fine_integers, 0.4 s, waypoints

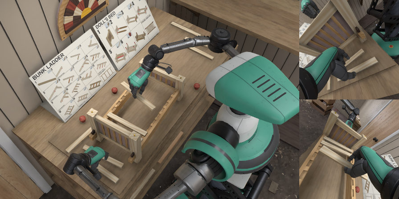R 488 50 200, 3 17 -99, 15 97 17, 10, tips 15 29 124, 15 63 125, 6 45 63, -10 42 56, -22 42 51. L 444 388 88, 0 -2 -100, -3 100 -2, 33, tips 15 -14 125, 15 -80 125, 7 -44 74, -10 -40 66, -21 -39 60. Base. Camera -37 678 1320, 34 -47 -82, -81 -58 0
48804,4986,20027,2356,31059,2673,976,1495,2930,12410,1514,6328,12535,622,4484,6260,-973,4241,5597,-2191,4151,5140,44392,38819,8849,530,-31390,260,3305,1508,-1382,12462,1505,-7986,12542,654,-4389,7380,-972,-4031,6580,-2089,-3911,5983,0,0,0

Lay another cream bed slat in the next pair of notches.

47357,12606,17208,-733,31123,3018,0,1580,4060,12127,1712,5242,12189,619,4487,6254,-981,4258,5565,-2125,4066,5215,44532,39294,4748,-8,-31442,146,3311,1517,-1360,12461,1508,-7997,12541,650,-4412,7361,-976,-4039,6578,-2105,-3911,5942,-2,3,4
